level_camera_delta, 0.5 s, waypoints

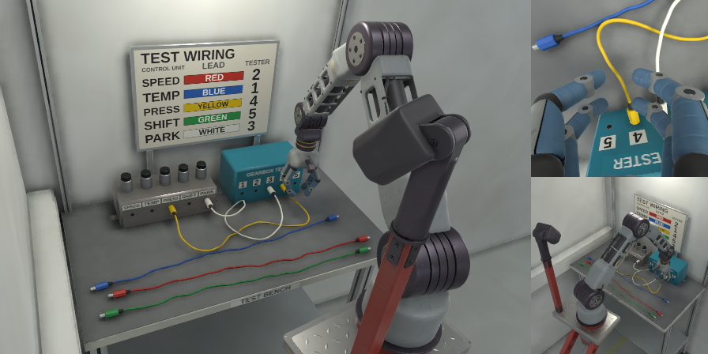R 186 809 1151, 0 100 -3, -98 0 -21, 27, tips 19 -22 147, 18 21 147, -18 22 147, -18 -22 147. Base. Camera 905, 6 56 83, 99 -10 0

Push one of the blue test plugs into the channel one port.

R542504481498580501501t500500500i500500500m500500500r500500500 B500500500
